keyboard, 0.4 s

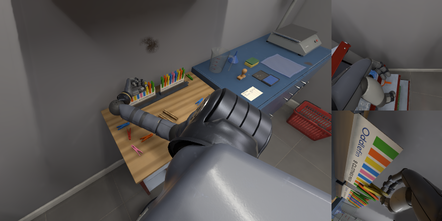R -119 516 593, 83 7 56, -56 3 83, 7, tips 15 35 124, 24 58 125, 5 57 124, -10 43 56, -22 42 51. L -610 453 -108, 0 100 0, 93 0 -35, 36, tips 15 -21 124, 24 -72 125, 6 -73 125, -10 -40 66, -21 -39 60. Base. Head -58 52. Camera 664, 0 79 62, 100 0 0

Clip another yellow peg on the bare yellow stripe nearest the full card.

R> f7 x7 L> x1
